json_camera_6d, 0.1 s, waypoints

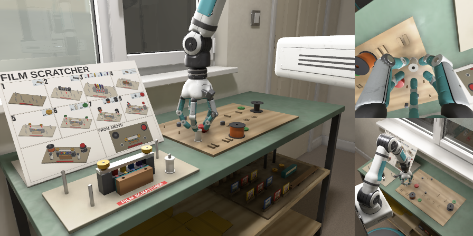R 66 19 863, 3 96 30, -80 -15 58, 46, tips 0 -31 147, 30 -9 147, 18 25 147, -18 25 147, -30 -10 147. Base. Camera 1103, -2 -96 -29
{"arm": {"position": [0.066, 0.019, 0.863], "rotation": [-0.596, 0.253, -0.762, -0.802, -0.155, 0.577], "gripper": 0.046, "thumb": [0.000, -0.031, 0.147], "index": [0.030, -0.009, 0.147], "middle": [0.018, 0.025, 0.147], "ring": [-0.018, 0.025, 0.147], "little": [-0.030, -0.010, 0.147]}, "base": [0.000, 0.000, 0.000]}

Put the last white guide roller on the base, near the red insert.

{"arm": {"position": [0.067, 0.023, 0.864], "rotation": [-0.598, 0.254, -0.760, -0.801, -0.158, 0.577], "gripper": 0.036, "thumb": [0.000, -0.026, 0.147], "index": [0.025, -0.008, 0.147], "middle": [0.015, 0.021, 0.147], "ring": [-0.015, 0.021, 0.147], "little": [-0.026, -0.008, 0.147]}, "base": [0.000, 0.000, 0.000]}
